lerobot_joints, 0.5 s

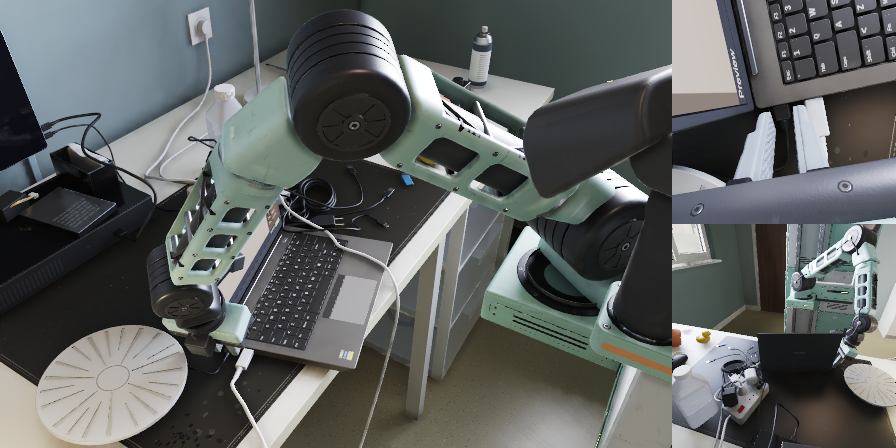R joints -52 50 -19 103 -10 37 119, 646 110 34, 11 -36 -93, -95 -30 0, 18. Torso joints 627. Camera 166 552 735, 43 -68 -60, -85 -53 -1
{"j1.pos": -51.9, "j2.pos": 50.4, "j3.pos": -19.2, "j4.pos": 102.9, "j5.pos": -9.9, "j6.pos": 36.8, "j7.pos": 119.3, "grip.pos": 16, "t1.pos": 626.6}

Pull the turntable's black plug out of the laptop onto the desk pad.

{"j1.pos": -51.8, "j2.pos": 52.0, "j3.pos": -19.1, "j4.pos": 102.5, "j5.pos": -9.7, "j6.pos": 35.8, "j7.pos": 119.5, "grip.pos": 16, "t1.pos": 626.6}
